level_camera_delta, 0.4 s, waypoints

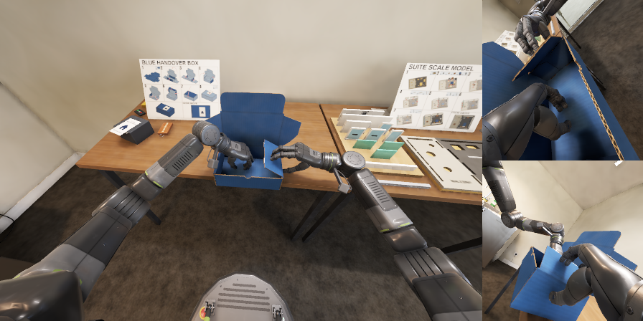R 136 440 381, -77 61 19, -59 -79 14, 64, tips 15 6 124, 24 85 125, 6 85 125, -10 40 66, -22 39 60. L -7 509 425, 0 99 15, -100 1 -8, 24, tips 14 -27 124, 23 -66 124, 6 -67 125, -10 -41 61, -21 -40 56. Base. Head 4 43. Camera 1326, -1 74 67, 100 1 0

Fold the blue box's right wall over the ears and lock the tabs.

R489509503494494471471t500516499i500490499m500488498r500500496l501500497 L497514499499500502501t501500500i501499501m500499500r500500500l500499498 B500500500
